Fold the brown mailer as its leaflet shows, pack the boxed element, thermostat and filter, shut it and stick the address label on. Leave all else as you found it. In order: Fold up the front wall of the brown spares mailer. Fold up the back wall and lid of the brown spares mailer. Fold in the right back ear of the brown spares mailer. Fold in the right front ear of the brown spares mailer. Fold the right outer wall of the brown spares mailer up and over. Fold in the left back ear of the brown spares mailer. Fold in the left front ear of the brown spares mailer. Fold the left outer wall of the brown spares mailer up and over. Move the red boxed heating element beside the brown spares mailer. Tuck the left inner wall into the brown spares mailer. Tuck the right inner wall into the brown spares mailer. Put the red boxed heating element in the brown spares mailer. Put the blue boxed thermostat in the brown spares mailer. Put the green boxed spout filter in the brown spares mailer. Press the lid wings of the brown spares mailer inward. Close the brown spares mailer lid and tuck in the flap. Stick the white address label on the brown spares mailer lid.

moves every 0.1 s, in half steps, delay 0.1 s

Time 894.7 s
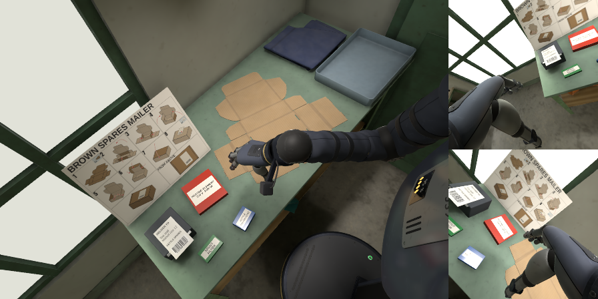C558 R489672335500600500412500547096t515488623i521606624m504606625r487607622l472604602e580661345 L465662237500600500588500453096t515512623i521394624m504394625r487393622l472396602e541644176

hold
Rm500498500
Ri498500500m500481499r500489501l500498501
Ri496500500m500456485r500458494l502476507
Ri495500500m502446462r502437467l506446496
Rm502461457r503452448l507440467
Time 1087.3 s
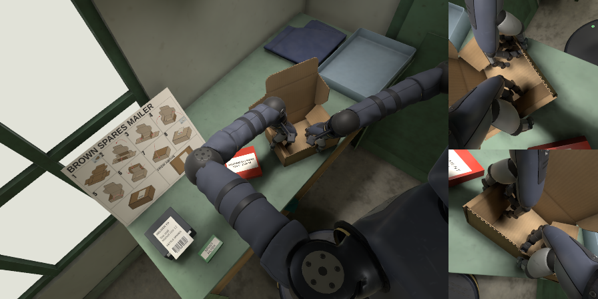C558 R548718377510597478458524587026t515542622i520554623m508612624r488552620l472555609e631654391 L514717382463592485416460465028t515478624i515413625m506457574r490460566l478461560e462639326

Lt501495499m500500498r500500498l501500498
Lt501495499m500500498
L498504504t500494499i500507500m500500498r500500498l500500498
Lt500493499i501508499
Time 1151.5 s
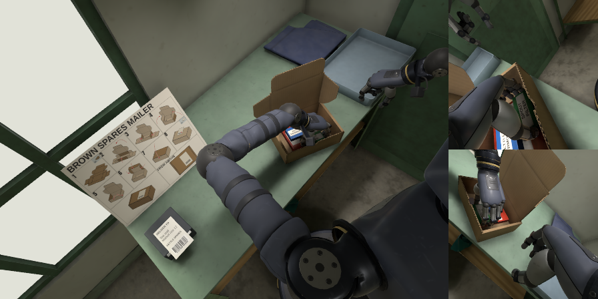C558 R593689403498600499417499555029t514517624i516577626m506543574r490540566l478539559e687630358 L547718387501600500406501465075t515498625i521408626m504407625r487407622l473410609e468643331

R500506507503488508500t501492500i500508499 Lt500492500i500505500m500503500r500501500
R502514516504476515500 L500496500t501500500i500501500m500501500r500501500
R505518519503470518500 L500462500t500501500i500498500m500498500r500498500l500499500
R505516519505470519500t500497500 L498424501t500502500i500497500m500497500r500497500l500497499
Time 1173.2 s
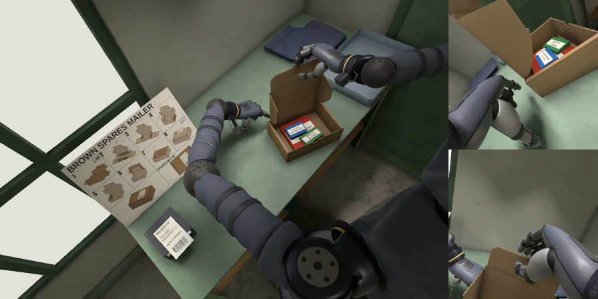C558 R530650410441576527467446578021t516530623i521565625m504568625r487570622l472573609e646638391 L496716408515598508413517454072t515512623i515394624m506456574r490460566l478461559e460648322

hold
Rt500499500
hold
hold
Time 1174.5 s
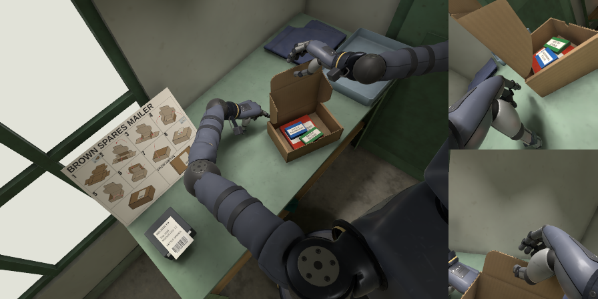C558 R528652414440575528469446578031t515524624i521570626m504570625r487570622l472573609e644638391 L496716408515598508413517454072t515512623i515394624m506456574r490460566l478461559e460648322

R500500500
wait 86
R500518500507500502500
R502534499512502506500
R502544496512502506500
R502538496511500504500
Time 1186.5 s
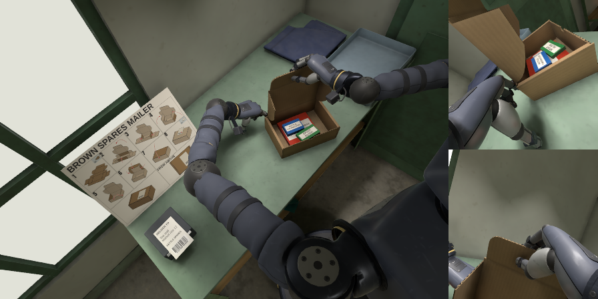C558 R528661414436566540473432568000t516539623i519553624m504550623r487550621l472552609e646649389 L495716408515598508413517454072t515512623i515394624m506456574r490460566l478461559e460648322

R506506485527500512500t504529485i503482491 Li501500500
R507508482526502511500t505533482i502480490m500492496
R507510482526502511500t505537479i501478488m500491495l500498500
R507512480525500513500i499478489
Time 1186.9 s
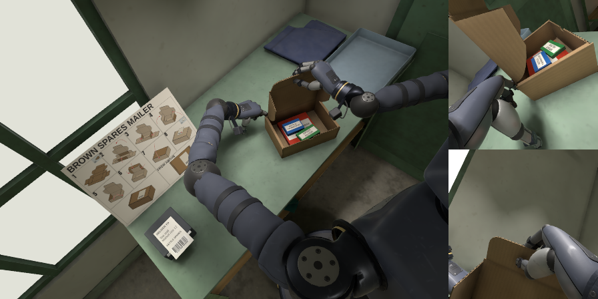C558 R529662411432553551478419555000t516539623i520553624m504549623r487549621l472551609e648655386 L496716408515598508413517454072t515512623i515395624m506456574r490460566l478461559e460648322

R509518476521500511500
R511524472517500509500e505526486
R509532476512500506500
R508540484508500504500t503534480i498477488l499500500
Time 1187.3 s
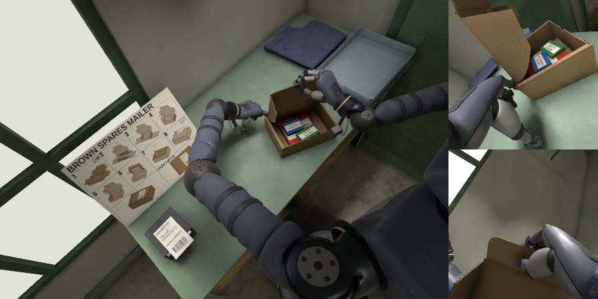C558 R531664405428538558484410540000t516540622i521553625m503550623r487549621l472550609e649663382 L496715408515598508413517454072t515512623i515395624m506456574r490460566l478461559e460648322

R507550490i498476487m503489493r500499500
R504556495498500501500t504534479i498478488m502491495r501494497l501499500
R502548503
R500536510
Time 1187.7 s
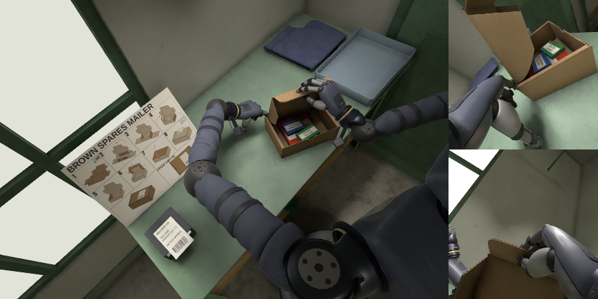C558 R533669401427533560487407535000t516541622i521552624m501553624r486553623l472553610e650667380 L496715408515598508413517454072t515512623i514394623m506456574r490460566l478461559e460648322

Li502500500
hold
hold
Li502501500
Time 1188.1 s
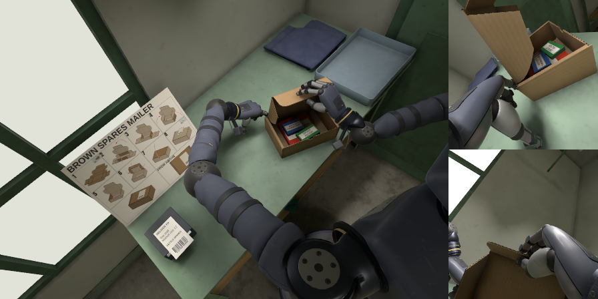C558 R533670401427533561487407534000t516540623i521552624m502554624r486554623l472553610e649667380 L496715408515598508413517454072t515512623i515395624m506456574r490460566l478461559e460648322

Li502502500
R498526511492500499500 Li502502501
Li502502501
Li501504501
Li501505501
Li501505501
Li501505502
Li502505502
Li502506502
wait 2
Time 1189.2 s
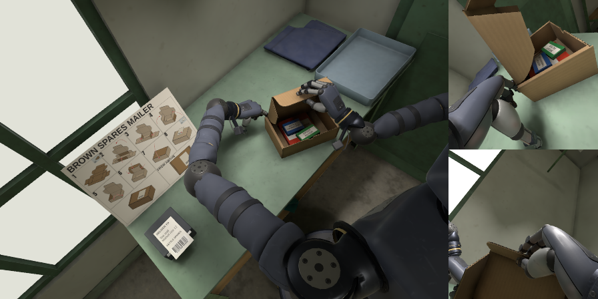C558 R533670401427532561487407534000t516540623i521552624m502554624r486554623l472553610e649667380 L496715408515598508413518454068t515512623i515403626m506456574r490460566l478461559e460648322

hold
hold
hold
hold
hold
Li502503501
hold
hold
Li501503500
hold
Li501502500
Li501501501
hold
Li502503501
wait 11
Li501502501
hold
hold
hold
hold
Li501503500
Li501502500
hold
hold
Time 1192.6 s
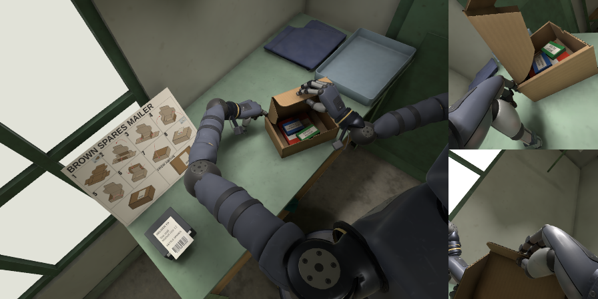C558 R533670401428532561487407534000t516540623i521552624m502554624r486554623l472553610e649667380 L496715408515598508413518454068t515513623i515403626m506456574r490460566l478461559e460648322

hold
Li502502501
hold
hold
hold
hold
Li501503501
hold
hold
hold
hold
hold
Li502502500
hold
hold
hold
hold
Li501502501
hold
Li501503501
hold
Li501504501
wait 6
Li502502501
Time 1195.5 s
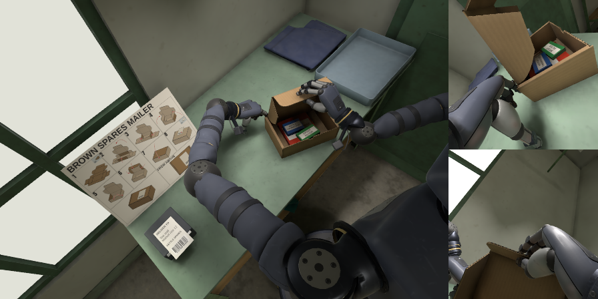C558 R533670401428532561487407534000t516540623i521552624m502554624r486554623l472553610e649667380 L496715408515598508413518454068t515513623i515403626m506456574r490460566l478461559e460648322

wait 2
R497536515493502500500t505534481i498482491r502491496l501497499
R494548522494504499500t502516493i499492496m502495498r501496499l500499499
R492556526494504499500t500500499i500501500m500499500r500499500l500500499 Li502502500
R491560527492504499500t500499499i500502500m500500499r500500499l500501500
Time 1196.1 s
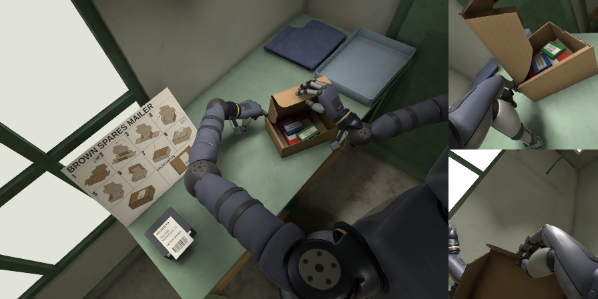C558 R532672403429529564489406531002t514538623i521553624m502558626r486559625l472556610e648669379 L496715408515598508413517454068t515513623i516403626m506456574r490460566l478461559e460648322

R489562526489504498500t501498500i500502500m499499499r500499499l500500499e483516498 Li501501500
R491560524489504498500t502499500i500502500m500497498r501497498l501499499e482514499
R493550518t502494500i500509500m501499497r501502497l502505498
R498538511t503485500i500521500m501507497r502505494l502516497
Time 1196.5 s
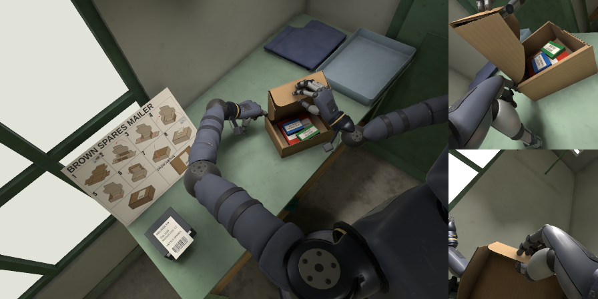C558 R531676406430528566490405529018t514532624i521557625m500571628r485574626l471565611e645671380 L496715408515598508413518454068t515513623i516403626m506456574r490460566l478461559e460648322

R501512502481500495500t502477500i500523501m504511496r502507494l501519498
R502474496478502494500t500484501m504512497r502508496l501515498
R503458490478502494500t499494500m503508497r503506498l500506500 Li501501500
R504456492479500496500m502501500l500501500
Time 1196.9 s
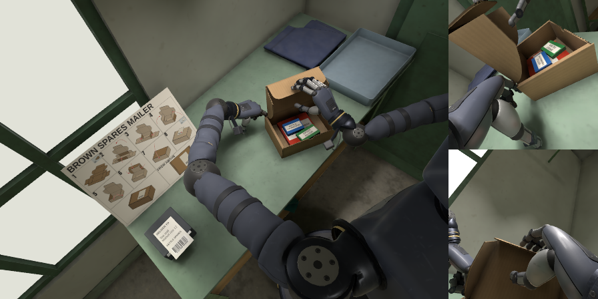C558 R531675405432539562486410542057t515511624i522581626m504584623r488584619l473585608e646669380 L496715408516598508413518454067t515513623i516404626m506456574r490460566l478461559e460648322

R504456495481500495500m500498502r501500500l499499501e504468515
R502454493482500493500m499497502r499498502e499464518 Li500501500
R506452478480504490500r498497502
R509452463479508486500 Li499497500
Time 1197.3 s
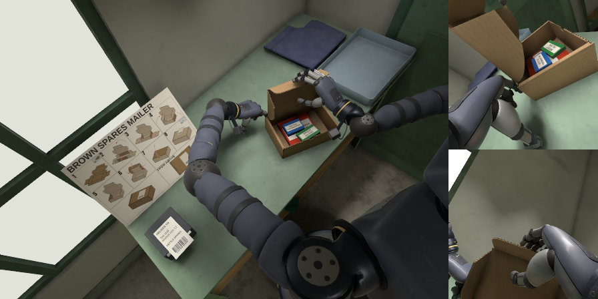C558 R532667404434549557483417553055t515512624i522581626m504582625r488584621l472584609e647664383 L496716408515598508413517454067t515513623i517405626m506456574r490460566l478461559e460648322

R504454469479514476500 Li499491498
R495460486479520469500 Li499491498
R489468498478522464500e411460538 Li500492498
R488472504479522463500e410454533
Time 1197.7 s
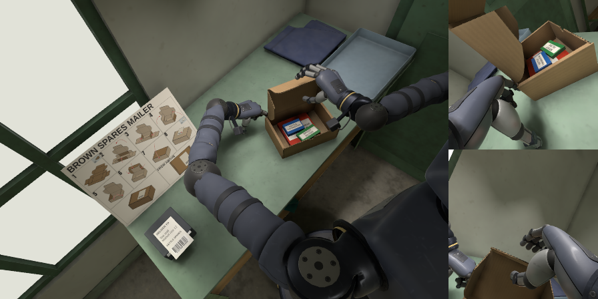C558 R533658399455572553475433570054t515512624i521581626m504582625r487582621l472584609e632656390 L496716408515598508413517454072t515513623i515395624m506456574r490460566l478461559e460648322

R488470507479524463500 Li500499500
R489472506481522465500
R492482503489514478500
hold
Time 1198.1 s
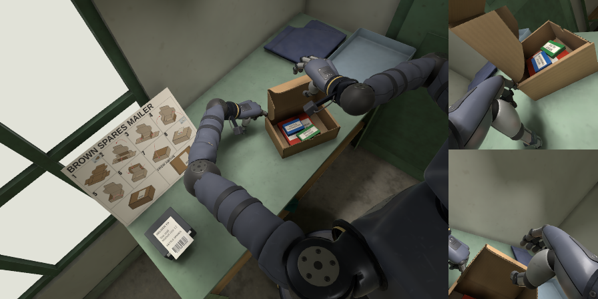C558 R531653400480586548472448581054t515512624i521581626m504582625r487582621l472584609e616648394 L495715408515598508413517454072t515512623i515394624m506456574r490460566l478461559e460648322

hold
R503500500500500500500
hold
hold
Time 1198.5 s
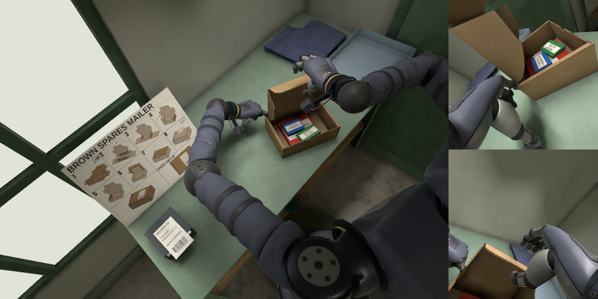C558 R532653400481586548473449581054t515512624i521581626m504582625r487582621l472584609e615648394 L496715408515598508413517454072t515512623i515394624m506456574r490460566l478461559e460648322

hold
hold
R490506513484500495500 L501500502500502500500
R477512525468498487500 L501500502500504500500
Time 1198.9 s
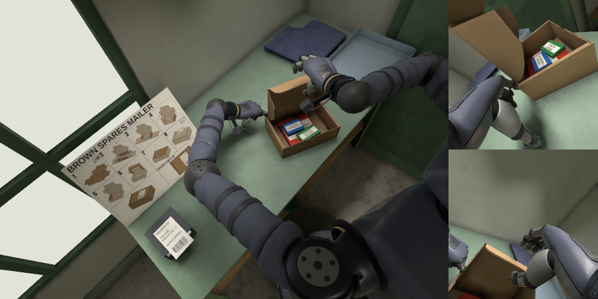C558 R531653401482588544472453583054t515512624i521581626m504582625r487582621l472584609e615648394 L496715408515598508413517455072t515512623i515394624m506456574r490460566l478461559e460648322

R471514532461498485500 L501500502500504500500
R471512532460498487500 L498500501500504500500
R471512532460500487500e473488501 L500500503
R473514531462500486500 L501500502500502500500
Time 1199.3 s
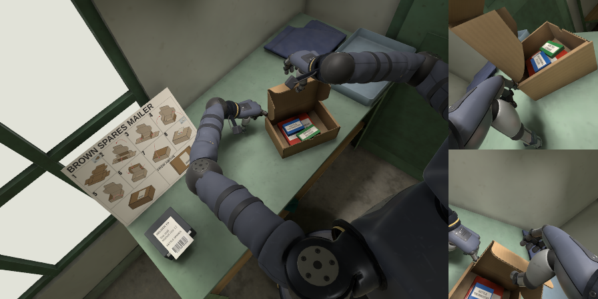C558 R525657406492598516467483593054t515512624i521581626m504582625r487582621l472584609e609647394 L496715409516598508411517457072t515512623i515394624m506456574r490460566l478461559e461648323

R473516531462500486500 L501500502500502500500
R473522531463498488500 L500500500
R477538525470498490500
R485552517480500493500
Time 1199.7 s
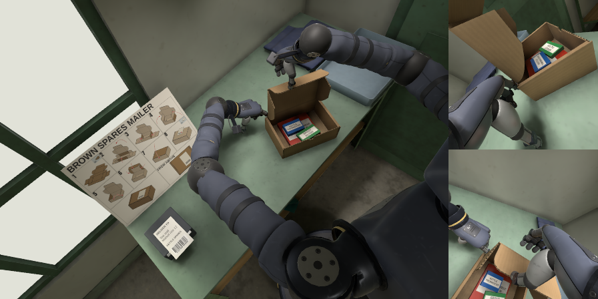C558 R520661411501600491466509594055t514511624i521581626m504582625r487582621l472584609e603645393 L496716409516598508411518458072t515512623i515394624m506456574r490460566l478461559e462649324

R496556501489500496500t501501501
R503554488t502503501
R507550482 Li500501500
R507548480t502505500i499498500m500499500
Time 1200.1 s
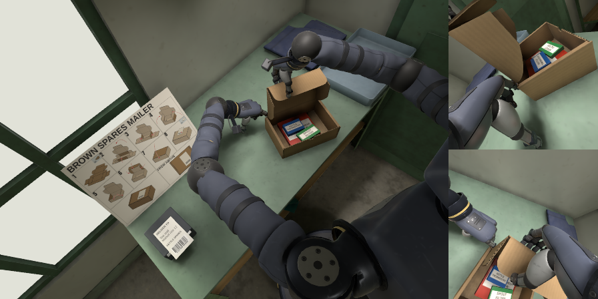C558 R520674410504599484466517593056t514510625i522581626m504582625r487582621l472584609e602652392 L496715409516598508411517458072t515512623i515395624m506456574r490460566l478461559e462649324

R511542472t502509499i499495499m500498500
R513538465t502507500i500496500r500494500l500494500
R515534461503500500500t501499500i500502500m500501500r500500501l501500500e522522496 Li500499500
R516534458507500502500i500503500r500501500l500502500
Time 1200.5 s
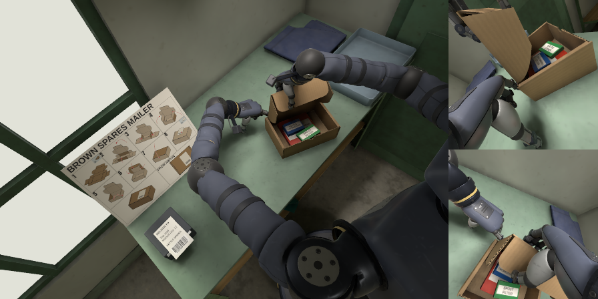C558 R522681403503599485466515593052t514514624i521580625m504580625r487579622l472581610e606657390 L496715409516598508411517458072t515512623i515394624m506456574r490460566l478461559e462649324

R515532461516502505500t501498500i500503500
R514532462526502508500
R513530465531500511500t502501500
R511528469532500513500
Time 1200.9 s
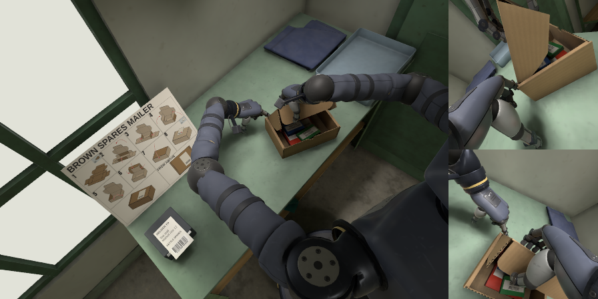C558 R525687396498600499466500594058t514510624i521583625m504582625r487582621l472584610e609661389 L496715409516598508411517458072t515512623i515394624m506456574r490460566l478461559e462649324

R511528472534500512500i500499500
R511528474534500512500t502503500i500498500m501498501
R509530476532500513500t502504500e514520489
R507532477532500513500i500497500m500497500
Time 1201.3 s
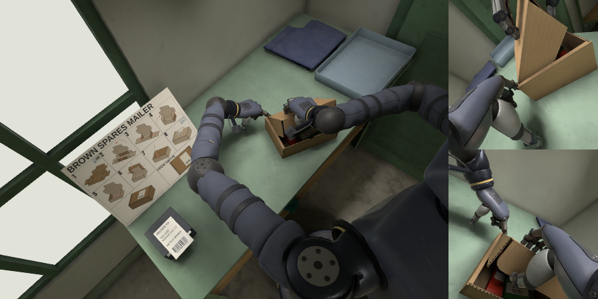C558 R527693391488596527467471590059t515510624i521583625m504583626r487582621l472584610e615668386 L496715409516598508411517458072t515512623i515394624m506456574r490460566l478461559e462648324

R507534477534500512500t501505500
R509536476530500510500
R507540480514500505500t501505500i500496500m500496499
R503540485497500500500m500495499
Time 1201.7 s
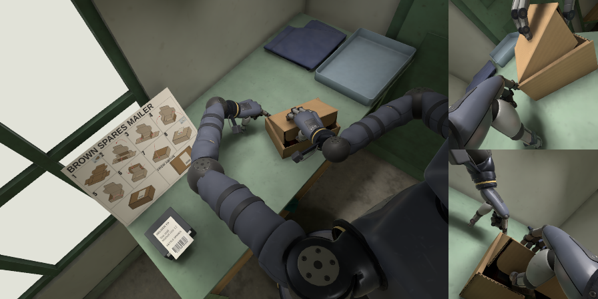C558 R528699387482588544470452582058t515510624i521583625m504584626r487582621l472584610e616672384 L496716409516598508411517458072t515512623i515394624m506456574r490460566l478461559e462648324

R502528493t501506500
R500516497496500498500i500496500m500494500e500500500
R500512500e500498503
Rt500500501i500495500
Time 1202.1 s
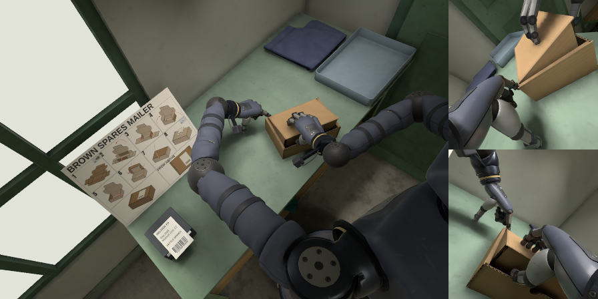C558 R529702386482589542470454584053t516516624i521582626m504584626r487582621l472584610e617674383 L496715409516598508411517458072t515512623i515394624m506456574r490460566l478461559e462649324

Rt500499501m500492499
hold
Rt500498500m500492499 L498500501
Rt500497500i500495500m500491499 L497500502
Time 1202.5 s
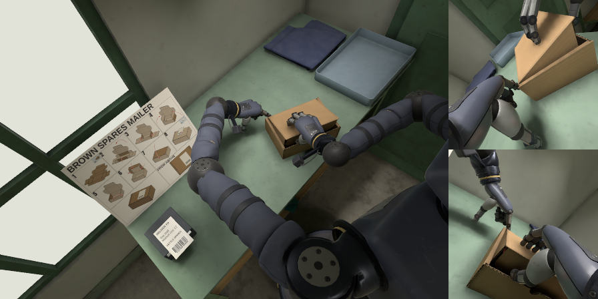C558 R529702386482589542470455584052t516516625i521582626m504583626r487582621l472584610e617674383 L496715409516598508411517458072t515512623i515394624m506456574r490460566l478461559e462649324

Rt500496500
Rm501491498
Rt500496499i500496499
hold
R502512493495500496500t499496499m500491498
R505510484485500494500t499496500
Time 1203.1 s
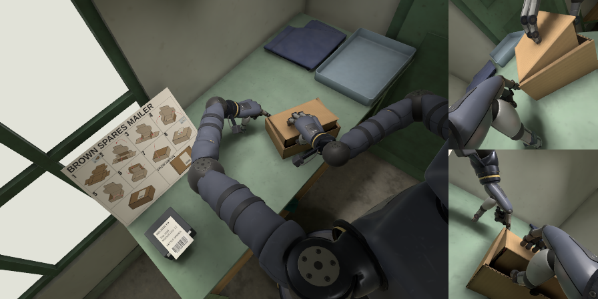C558 R528702386482589542470455584052t516514624i521580625m504582625r487582621l472584610e617674383 L496715409516598508411517458072t515512623i515394624m506456574r490460566l478461559e462649324

R507510477477500490500t499495501i500498500
R510512477472500489500t500495501
R508514481469500489500i500501501m500494500
R506520485468500487500i500503501m500496501e500500500
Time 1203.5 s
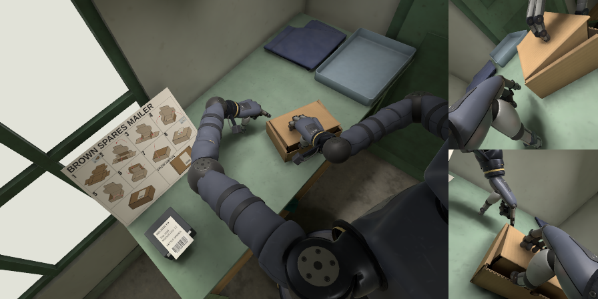C558 R530703382487596526467471590052t514511625i521578625m504578623r487582621l472584610e616675382 L496715409516598508411517458072t515512623i515394624m506456574r490460566l478461559e462649324

R506528485465500487500t501498500i500503500
R506538485463500485500t501498500m499495502
R505538486469498489500
R503532490t500492500
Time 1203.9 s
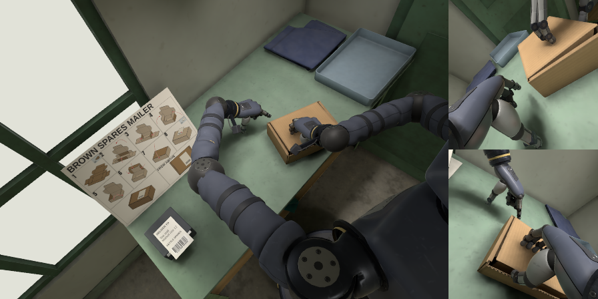C558 R531706379495600505466493594047t515517624i521581625m504578625r487582621l472584610e616675382 L496715409516598508411517458072t515512623i515394624m506456574r490460566l478461559e462649324

R505524494492500496500t500491500
Rt500490500m500500501
Rt500489501m500501502
Rt500488500m500502502
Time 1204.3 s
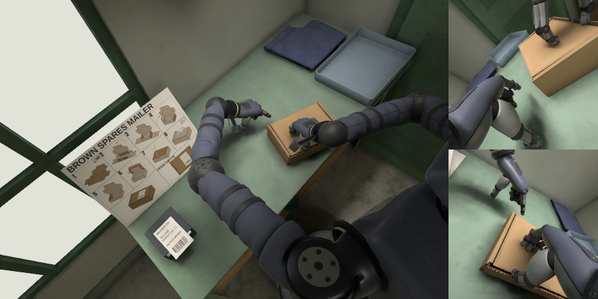C558 R531706379495600503466495594047t515517624i521581625m504576624r487582621l472584610e616675382 L496715409516598508411517458072t515512623i515394624m506456574r490460566l478461559e462649324

Rt500487500i500501501m500503502
R506506495494498495500t500501501i500495501m500496502r500495500l500496500 L482494503500496500500t500486502i500508502
R513474500494494495500t500503500m500496501e507482512 L453480508500486500500t500482502i500511502
R528452514496488498500i500495500m500495500r500495500l500496500e530468520 L434464502500486500500t500485501i500513501
R547446529500480500500t500504500i500493500m500494500r500495500l500496500e567458522 L433452488500496500500t500489500i500511500
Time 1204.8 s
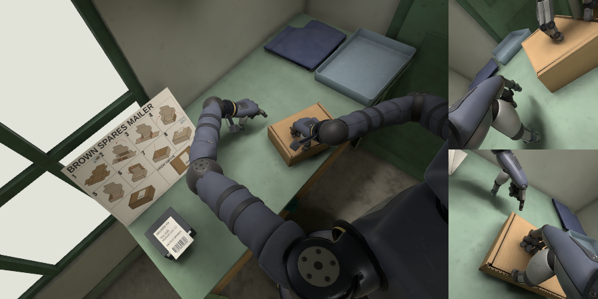C558 R532704378497600501464498593044t515517625i521577626m504574626r487578621l472581610e617674383 L491714410515598508413517454056t515501625i515402626m506456574r490460566l478461559e460648323

R563460537500472500500t500504500m500495500r500495500 L439448476500506500500t500488500i500510500
R571472544500470500500i500494500m500495500r500495500l500496500 L443446471500510500500t500487500i500511500
R571478544499468498500t500504500i500493500m500495500r500495500l500496500 L455454467503502498500t500489500i500511500
R570478542499468498500t500504500i500493500m500495500r500495500l500496500 L477466460507484492500t500491500i500511500e444480432
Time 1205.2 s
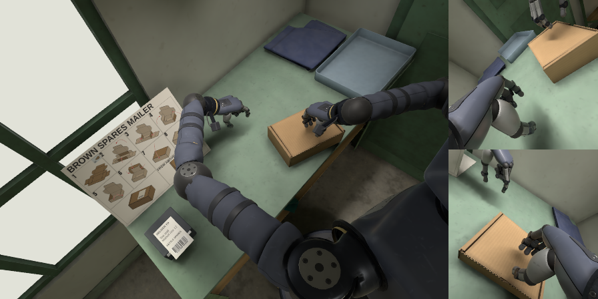C558 R547694387497600500445498584031t515522624i521569626m504566625r487571621l472576610e641662385 L476701405516598509412518455031t515483625i515419626m506456574r490460566l478461559e452641316

R570478542500468500500t500504500i500493500m500495500r500495500l500496500 L494474452512474489500t500499499i500504499r500500499
R571478541498468501500t500504500i500493500m500495500r500495500l500496500 L500472450513470488500t501483496i502519496m500500498r500500498l501500499
R571478541498470501500t500504500i500493499m500495500r500495500l500495500 L502474450513470488500t500499499i500504499m500500501r500501500l501500500
R571478544500470500500t500505500i500493499m500495500r500495500l500495500 L502474453513470488500t501484496i502516496m500500499r500500499l500500499
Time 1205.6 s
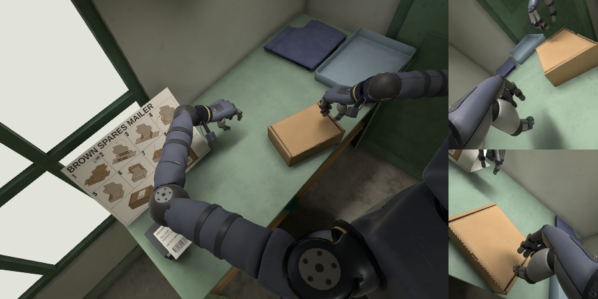C558 R560690395498600499429499570020t515526624i521561626m504561625r487565621l473571610e659654381 L475696397520596518422527444017t515475624i516430624m506456574r490460565l478461559e443639300

R555484536500476500500t500505500i500494500m500494500r500495500l500495500 L500476454513470488500t499505502i499495502m500500501r500500501l500500501
R526492518501488502500t500505500i500495500m500494500r500495500l500494500 L499474453513470488500t500493499i500506499m500500499r500500499l500500499
R505498504t500505500i500495500m500495500r500495500l500494500 L500476450513470488500t499509502i498492502m500500501r500500501l500500501e483486418
Rt500505500r500495500l500494500e498494501 L500478450513470488500i499494501
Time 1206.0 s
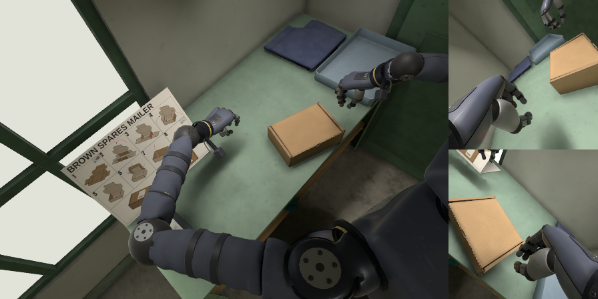C558 R571687402497600499418498558006t515532624i521553626m504554626r487559621l473564610e671646374 L475690388522592533439539431008t515469623i516436624m506457574r490460566l479461559e436638281

Rt499505500r500495500l500494500 L501478449514470489500
Rt499505500r500495500l500494500 L499480446514470489500
Rt500505500l500494500 L495482441516470491500
Rt500502499m500499499 L493486438514468492500
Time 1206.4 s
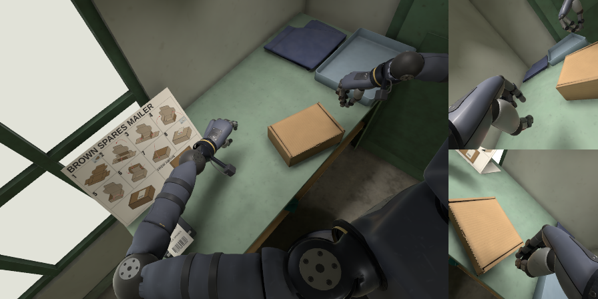C558 R571687402497600499418498558000t515538625i521550626m504551626r487553622l472556610e671645374 L475685377521586547460551424017t515476624i515430625m506457574r490460566l478461560e434634263

Rt502516493i499491496m500495497 L491490432514468495500
Rt504531485i498483492m501492496 L487492424513468498500
Rt506536479i498479489m501491495 L481500416513468500500
Rt504526486i498484492m501494496 L478506411513468500500
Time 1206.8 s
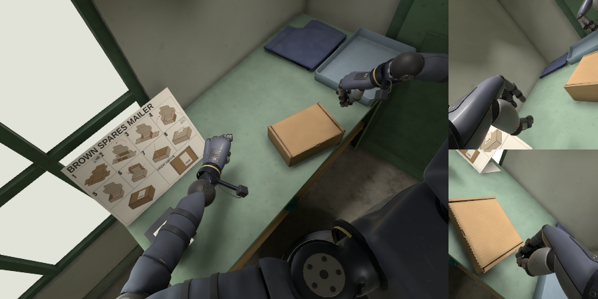C558 R571687402497600499418498558000t514545623i522550625m504549624r487551622l472553610e671645374 L471682360509579561483562423017t515476624i515430625m506457574r490460566l478461560e438630240

Rt503516492i498489495m500496498 L475508408512468503500
Rt502506496i500493497m499498499 L475508408512468503500
Rt500498500i501497499m499500501 L475508408512468503500e544488419
Rt500497500i500499500m499501501 L474510409512468503500e544478432
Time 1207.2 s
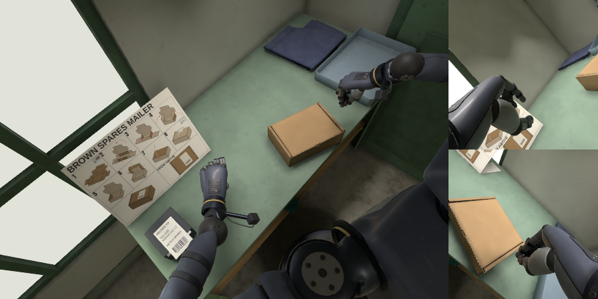C558 R571687402497600499418498558000t514545622i522551626m504549624r487551622l472553610e671645374 L465683341492572569501569428017t515476624i515430625m506457574r490460566l478461560e447630220

Rt500498500 L475510411512468503500e539472445
L475508411512468503500e529462463
L474510409512468503500e517458482
Rm501500499 L472510411511468504500e506460498
